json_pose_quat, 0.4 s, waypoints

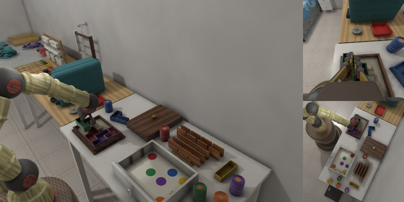R 466 266 102, 10 70 -71, 99 -14 0, 1. Base. Camera -39 -839 880, 60 60 -52, 68 -73 -6
{"arm": {"position": [0.466, 0.266, 0.102], "rotation": [0.251, -0.696, -0.607, -0.289], "gripper": 0.001}, "base": [0.000, 0.000, 0.000]}

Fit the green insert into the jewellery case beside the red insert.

{"arm": {"position": [0.457, 0.267, 0.096], "rotation": [0.265, -0.682, -0.616, -0.293], "gripper": 0.000}}
